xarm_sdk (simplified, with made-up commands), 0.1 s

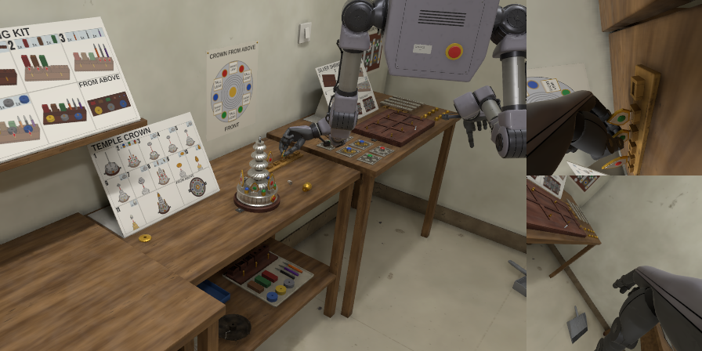R 308 -283 188, 12 -38 -92, 92 -30 25, 96, tips 15 -12 123, 26 105 124, 5 106 125, -16 106 122, -40 102 103. L 285 436 48, -70 48 -53, -54 -84 -3, 1, tips 15 -36 125, 21 -53 126, 5 -52 126, -11 -40 66, -27 -38 60. Base. Camera -1585 289 888, 89 11 -45, 15 -99 5
right.set_servo_cartesian([308.1, -283.2, 187.8, 165.0, 18.0, 67.2])
right.set_gripper_position(850)
right.move_thumb(15.0, -12.1, 123.1)
right.move_index(25.9, 105.4, 124.4)
right.move_middle(5.0, 106.3, 125.3)
right.move_ring(-16.1, 106.2, 121.7)
right.move_little(-39.7, 102.0, 103.2)
left.set_servo_cartesian([284.7, 435.7, 48.5, -177.0, 58.1, -30.4])
left.set_gripper_position(13)
left.move_thumb(14.6, -36.4, 124.8)
left.move_index(20.9, -53.3, 126.2)
left.move_middle(5.0, -52.4, 125.8)
left.move_ring(-11.3, -39.9, 65.9)
left.move_little(-27.0, -37.6, 59.6)
base.move(0.0, 0.0, 0.0)

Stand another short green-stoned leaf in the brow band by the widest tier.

right.move_thumb(15.0, -12.0, 123.1)
left.set_servo_cartesian([284.6, 435.7, 48.4, -177.0, 58.1, -30.4])
left.set_gripper_position(0)
left.move_thumb(15.6, -45.4, 121.8)
left.move_index(20.9, -50.3, 124.2)
left.move_middle(5.0, -48.4, 123.8)
left.move_ring(-11.3, -39.9, 62.9)
left.move_little(-27.0, -37.6, 56.6)
